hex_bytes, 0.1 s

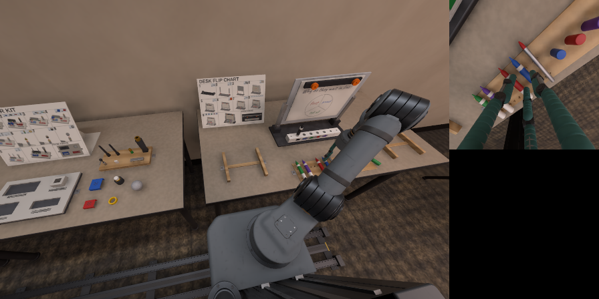R 556 686 439, -1 100 0, 99 1 17, 37. Base. Camera 733, 0 79 61, 100 0 0

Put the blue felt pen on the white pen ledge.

8057F9876800800800B59800800800
